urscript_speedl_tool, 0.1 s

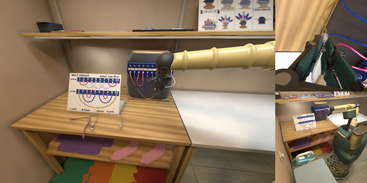R 144 271 565, 9 81 58, -6 -58 81, 12. Head -9 28. Camera 1290, 0 47 88, 100 0 0

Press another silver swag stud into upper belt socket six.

speedl(in_tool([0.055, 0.091, -0.053, 0.19, 0.01, 1.64]), a=5)
rq_move(255)
set_head([0.00, 0.00])
